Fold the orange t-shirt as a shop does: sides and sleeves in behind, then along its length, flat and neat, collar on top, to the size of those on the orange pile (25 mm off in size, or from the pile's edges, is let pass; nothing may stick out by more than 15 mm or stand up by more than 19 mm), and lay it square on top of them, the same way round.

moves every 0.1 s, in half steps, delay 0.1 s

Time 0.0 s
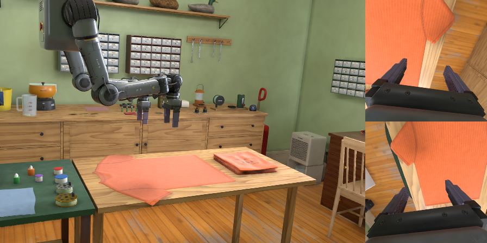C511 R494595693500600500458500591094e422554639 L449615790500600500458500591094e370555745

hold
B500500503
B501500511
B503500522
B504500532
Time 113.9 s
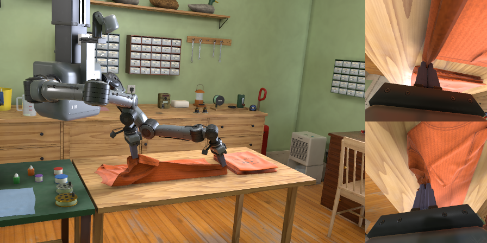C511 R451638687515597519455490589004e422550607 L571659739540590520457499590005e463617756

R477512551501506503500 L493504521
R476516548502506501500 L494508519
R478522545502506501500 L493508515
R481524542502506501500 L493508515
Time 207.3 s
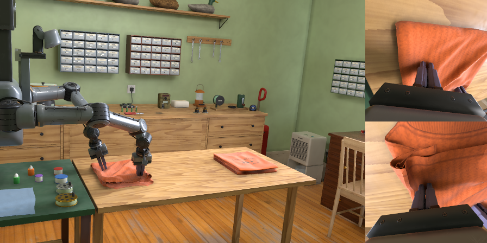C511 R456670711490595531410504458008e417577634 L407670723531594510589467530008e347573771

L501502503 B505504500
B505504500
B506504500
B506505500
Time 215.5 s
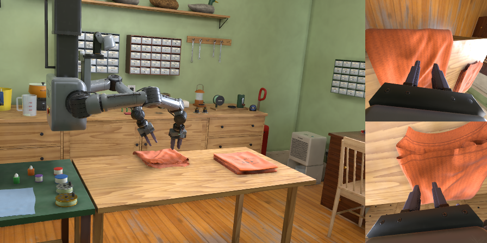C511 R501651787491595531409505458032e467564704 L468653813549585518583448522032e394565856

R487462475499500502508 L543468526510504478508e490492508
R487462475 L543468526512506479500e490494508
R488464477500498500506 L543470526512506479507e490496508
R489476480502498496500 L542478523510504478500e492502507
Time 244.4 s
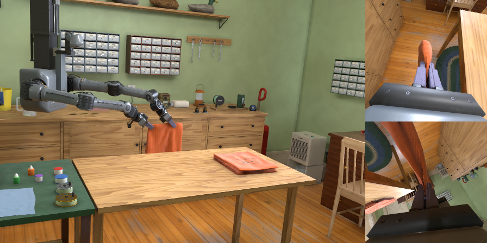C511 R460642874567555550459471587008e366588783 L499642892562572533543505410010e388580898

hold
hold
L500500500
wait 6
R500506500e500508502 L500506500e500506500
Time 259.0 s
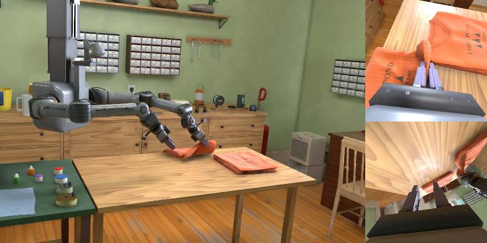C511 R498631720559570539474470592037e392580657 L553652812562572533542505410010e451587833

L486500567500490500500 B500500478
L487500567500490500500 B500500477
L487500568501492502500 B500500477
L484500570501490502500 B500500477
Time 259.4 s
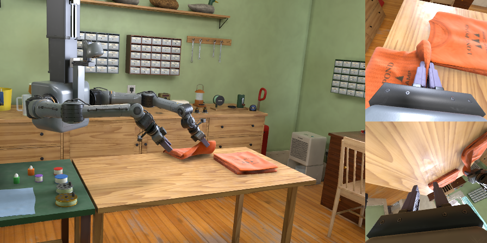C511 R494631709562570535481470594037e384580654 L553651812562572533542504410010e454587836

L486500572500490500500 B500500477
L486500573502490499500e490492549 B500500476
L484500572502490499500 B500500476
L485500571500490500500 B500500476
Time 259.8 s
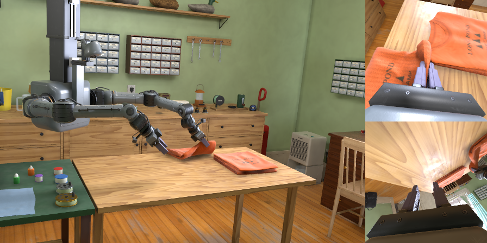C511 R489630698564570530488470595037e375579651 L553651813562571533543505410010e457586839

L484502572500490500500 B500500476
L486498572500492500500 B500500476
L486498571501492502500 B500500476
L486500569501490502500 B500500476
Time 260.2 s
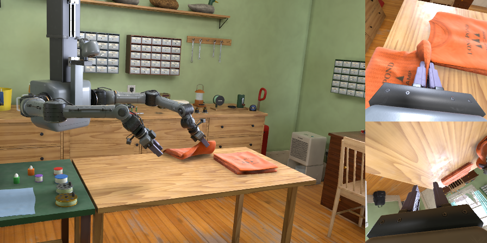C511 R483631687566570526495470595037e366579648 L553651813562571533542505410010e459585842

L487500568500490500500 B500500477
L486500569500490500500 B500500477
L486500568500492500500 B500500478
L487500564500492500500 B500500478
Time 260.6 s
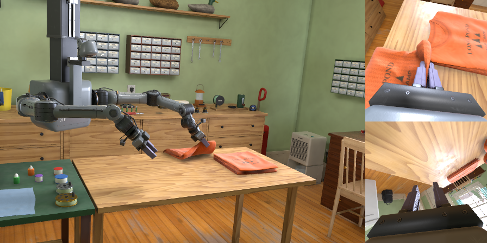C511 R476631676568570521502470595037e357579646 L553652812562572533542505410010e461585843

L489500563500492500500 B500500479
L488500560500492500500 B500500480
L488500558501492502500 B500500481
L489498556501492502500 B500500481
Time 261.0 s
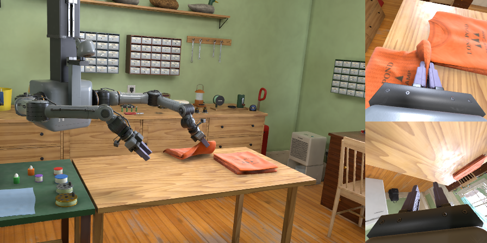C511 R470631668569570516508470595037e349579645 L553652812562571532542505409010e462586844

L490498550500492500500 B500500482
L491500548500494500500 B500500484
L492500548500494500500 B500500485
L493500545500494500500 B500500485
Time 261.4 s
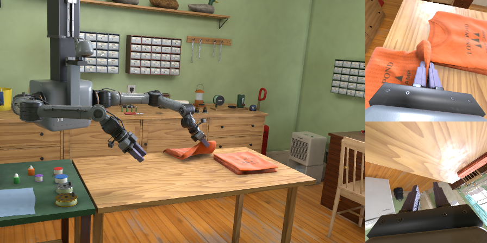C511 R464631661570570513513470595037e342579645 L553652812562572532542505409010e463586845

L493500539500494500500 B500500486
L492500535 B500500488
L494500531501496501500 B500500490
L494500528 B500500491
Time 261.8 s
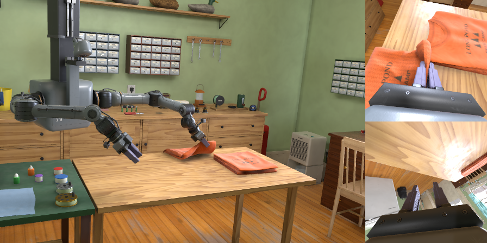C511 R460631656570570510517470594037e336579645 L553652812562572532542504409010e464586845

L496500524500496500500 B500500492
L497500520 B500500493
L497500514 B500500495
L497500511500498500500 B500500496
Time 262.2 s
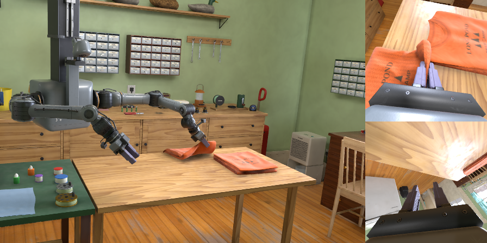C511 R457631653571570508519470594037e333579645 L553652812562572532542505409010e464587845

hold
L500498503
L500498503
L499500504
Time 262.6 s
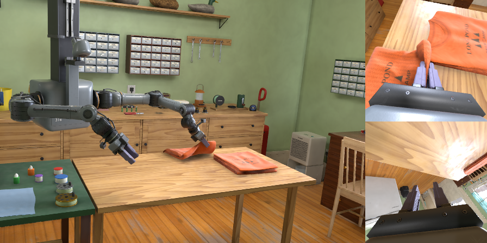C511 R456631652571570508519470593037e332579645 L553652812562572532542504410010e464587845

B501499500
L497500503
L497500503 B502499499
L499498504 B503500499
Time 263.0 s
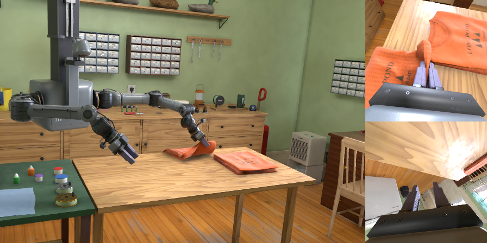C511 R456631652571570508520470593037e332579644 L552652812562572532542504409010e464587846

L500498506 B503499500
L499498507 B503499501
L495502509 B504499500
L495502509 B504499500
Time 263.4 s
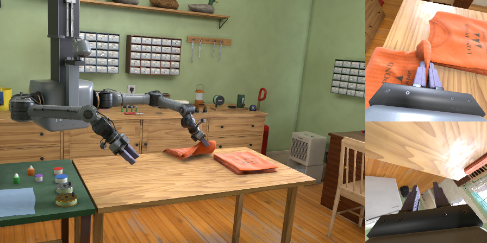C511 R457631650571570508519470593037e333579643 L552652812562572532542504410010e464587846

L497498506 B504498500
L497498509 B505498500
L495500512 B506498500
L495500512 B506498500
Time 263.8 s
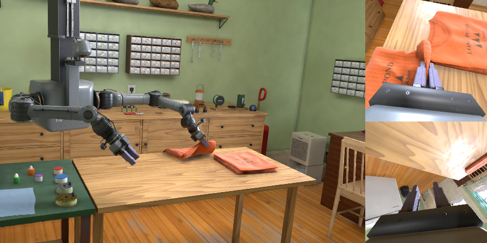C511 R458631648571570508520470593037e334579641 L552652812562572532542504409010e464587846

L496500513 B506498500
L493500513 B507498500
L492500514 B507498500
L495500514 B508497500
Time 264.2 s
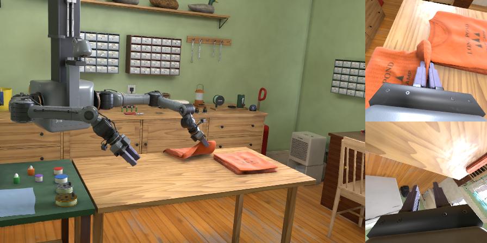C511 R459631646571570508520470593037e335579638 L552652812562572532542504409010e463587846

L495500514 B508497500
L492500514 B508497500
L492500517 B509497500
L492500520 B509497500
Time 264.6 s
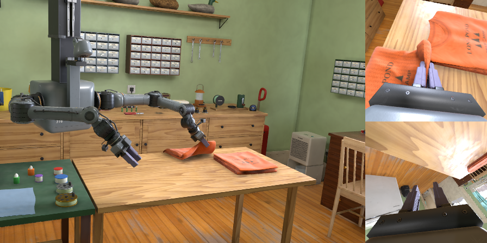C511 R461631642571570508520470593037e336579635 L552652812562572532542504410010e463587845

L494498519 B509497500
L491500519 B510497500
L491500519 B511497500
L492500520e486508517 B511496500
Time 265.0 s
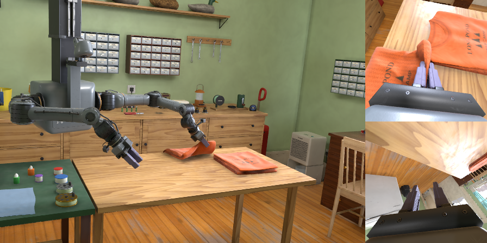C511 R462631638571570508520470593037e338579631 L552652813562572532542504409010e462587845

L492500520e486508517 B511496500
L489500523e484506520 B511496500
L489498523e482504519 B511496500
L489500523e484504518 B512496500
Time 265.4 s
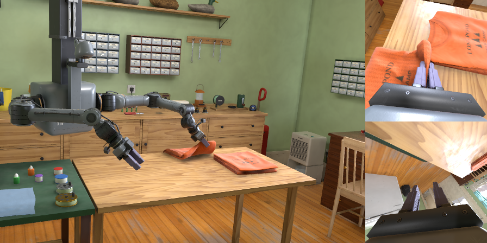C511 R465631633571570508520470593037e341580626 L552652812562572532542504409010e461589844

L489500523e482504516 B512496500
L489500523e482506519 B512496500
L488500524 B513496500
L488500527 B513496500
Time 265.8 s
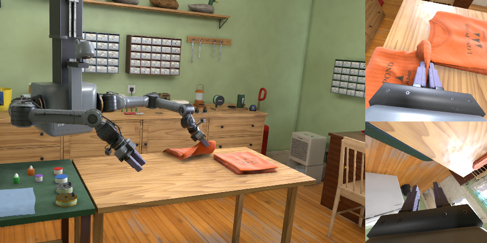C511 R467631628571570508520470593037e343580621 L552652812562572532542504409010e459590843

L490500526 B513495500
L490500526 B514495500
L487500526 B514495500
L488500524 B514496499
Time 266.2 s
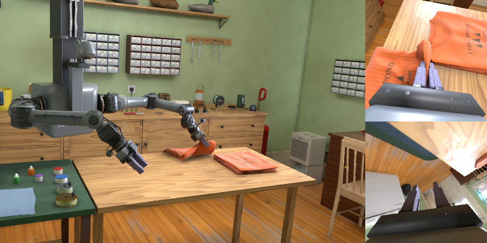C511 R470631622571570508520470593037e345580615 L552652813562572532542504409010e457591842

L488500527 B514496499
L488500530 B515495500
L487500529 B515495501
L485500527 B515495500
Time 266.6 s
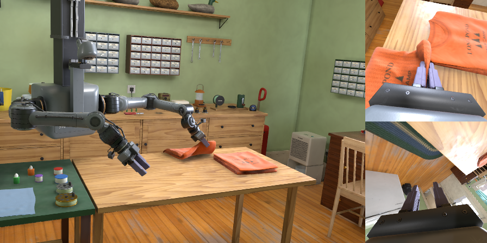C511 R473631616571570508520470593037e348580609 L553652813562572532542504409010e455592840

L487498529 B515495500
L488498530e474510519 B515495500
L487500532 B515494500
L487500529 B516494500
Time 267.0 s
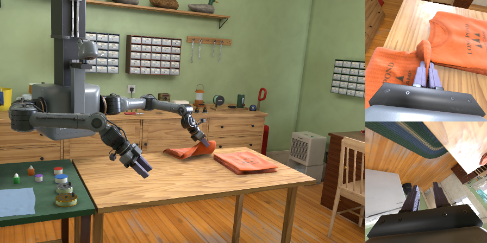C511 R476631609571570508520470593037e351579603 L553651813562572532542504409010e452593837

L486502530 B516495500
L488500530 B516495500
L487498532 B516495500
L484500532 B516495500
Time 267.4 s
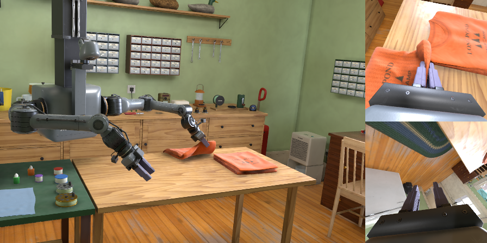C511 R479631603571570508520470593037e354579596 L553652813562572532542505409010e449593834

L486500530e472510512 B516494500
L487500532 B516494500
L486500530 B517494500
L486500533 B517495500
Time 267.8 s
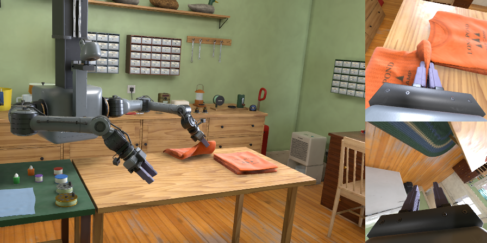C511 R482631595571570508520470593037e357580589 L552652813562572532542504409010e446595829

L487500532 B516495500
L486498533 B516495500
L484498532e472506509 B517494500
L486500530e472506510 B517494500
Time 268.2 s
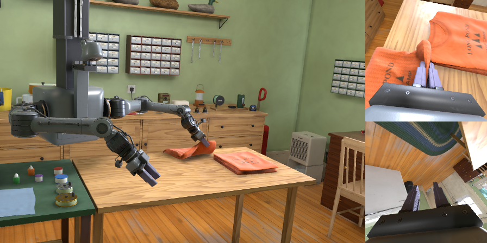C511 R485631589571570508520470593037e361580582 L552651813562572532542505409010e443594825

L487502529e475504507 B516494499
L486500533 B516495499
L484500535 B516495500
L487500532 B517494501
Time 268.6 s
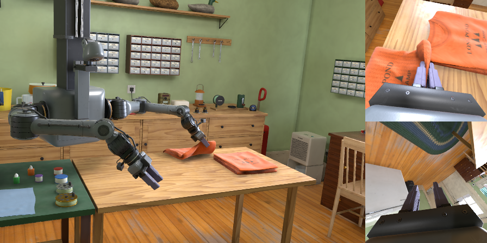C511 R488631581571570507520470593037e364579575 L552652812562572532542505409010e440595819

L486500530 B517494500
L486500530 B516495500
L487498532e477506504 B516495500
L487498534 B516494500
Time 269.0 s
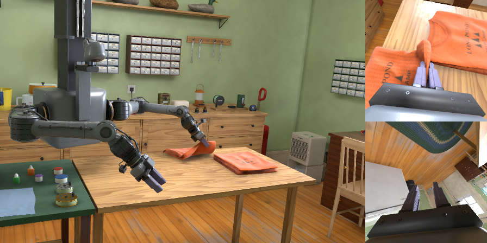C511 R491631574571570507520470593037e367579568 L553652812562572532542504409010e438595813

L486500530 B516494500
L484502529 B516495500
L486500530 B516495500
L488498530 B515495500
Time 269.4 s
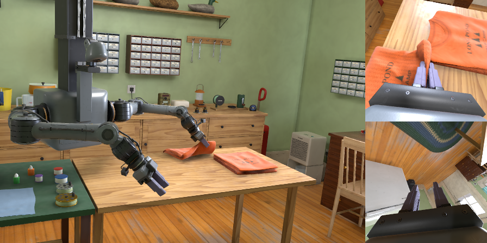C511 R494631567571570507520470593037e370579561 L552652812562572532542504409010e436595807

L488498530e482504502 B515495500
L486500530 B515495500
L487500529 B515495500
L487500529 B515495500
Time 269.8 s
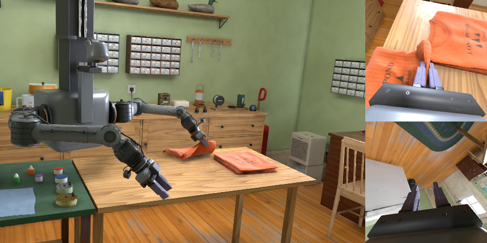C511 R497631561571570508520470593037e373579555 L552652813562572532542504409010e435596801

L487500529 B515495500
L487500529 B515495500
L488498527 B515495500
L490500526e486508501 B514495500
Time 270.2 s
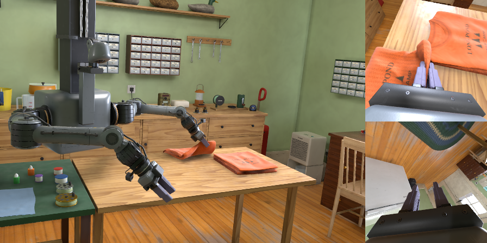C511 R500631554571570508520470593037e376579548 L552652812562572532542504409010e435595795

L488500527e486506501 B514495500
L485500527 B513495500
L488500524 B513496500
L490500526 B513496499
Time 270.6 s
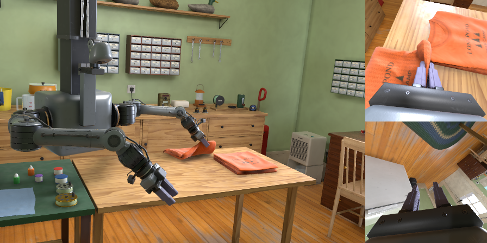C511 R503631548571570508520470593037e379580542 L552652812562572532542504409010e435595789

L490498526 B513496499
L490500523 B513496500
L490500523 B512496501
L490500523 B512496500
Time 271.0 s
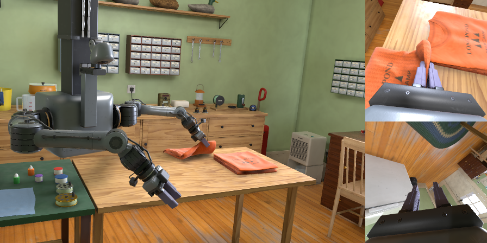C511 R506631543571570507520470593037e381580537 L553652812562572532542504409010e436594783

L490500523 B511496500
L491500522e493508499 B511496500
L489500520e493508499 B511496500
R500500500 L489500520 B511496500
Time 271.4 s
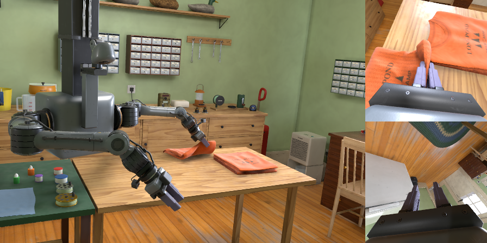C511 R508631538571570507520470593037e383579532 L553652812562572532542504409010e436595778

L492500520503500500500 B510497500
L492498520 B510497500
L491498519 B509497500
L492500517 B509497500
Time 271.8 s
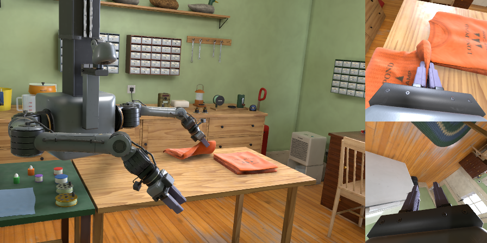C511 R510631534571570508520470593037e386579527 L553651812562571533542505409010e437595774

L494500516 B509497500
L494500516 B508497500
L495500514 B508497500
L492500514500500500500 B507497500
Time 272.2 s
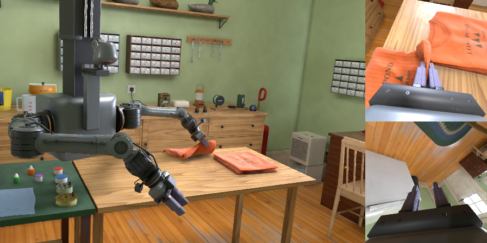C511 R511630530571570507520470593037e387579523 L553652812562571533542505409010e438594770

L493500513 B507498500
L493500513 B507498500
L496498513 B506498500
L495498512 B506498500
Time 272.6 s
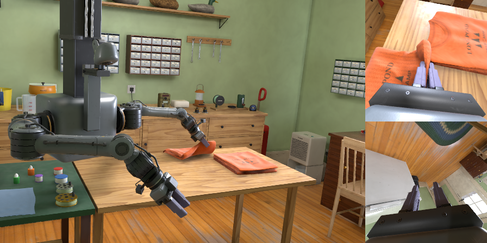C511 R513631527571570507520470593037e389579520 L553652812562571533542505409010e439594767

L495500512 B506498500
L496500510e497490500 B505498500
L496500507e501486501 B504499500
L495500509 B504499500
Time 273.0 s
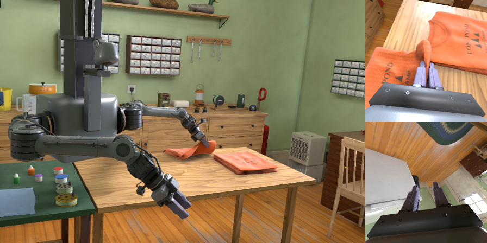C511 R514630525571570507520470593037e390579518 L553652812562571533542505409010e440593764

L497498509 B504499500
L497498506 B503499500
L499500504 B503499500
L497500506
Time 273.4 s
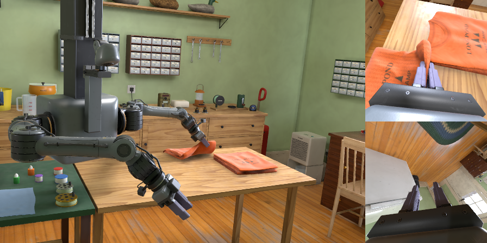C511 R515630523571570507520470593037e390580517 L553652812562571532542505409010e440592763

L499500504 B502499500
hold
L499500501
B501500500
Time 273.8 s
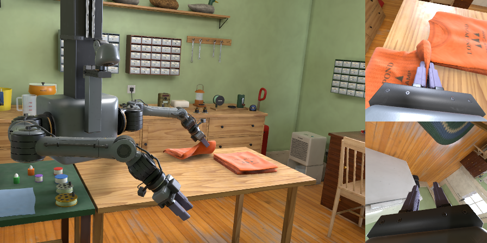C511 R515631523571570507520470593037e391580516 L553652812562571533542505409010e441592762

hold
hold
hold
hold
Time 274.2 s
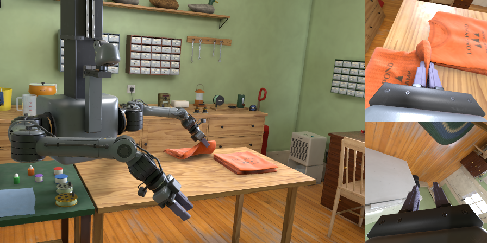C511 R515630522571570507520470593037e391580515 L553652812562571533542505409010e441591762

hold
hold
E501500
E512496
E535489
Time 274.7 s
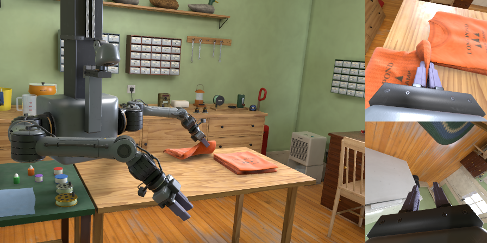C511 R515631523571570507520470593037e391580515 L553652812562571533542505409010e441591762

E566479
E597470
E623462
E642456
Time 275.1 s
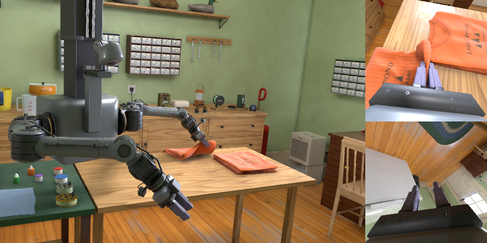C511 R515631523571570507520470593037e391580515 L553652812562571533542505409010e441591762

E653453
E654452
E646455
E629460
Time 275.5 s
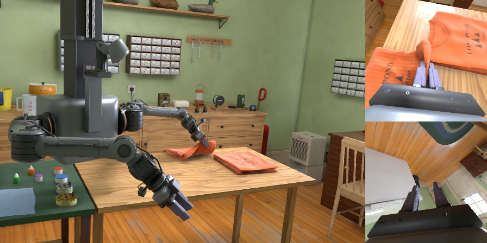C511 R515631523571570507520470593037e391580515 L553652812562571533542505409010e441591762

E605468
E574477
hold
hold
